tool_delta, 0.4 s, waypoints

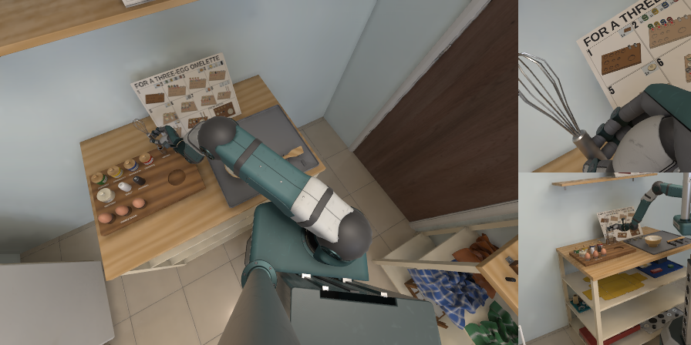R -457 714 464, -96 29 -4, -4 1 100, 10, tips 15 33 124, 21 58 125, 5 58 125. Base. Camera 1727, 0 92 39, 100 0 0

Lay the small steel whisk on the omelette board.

R496500501500500500490t502518494i499489496m500493497
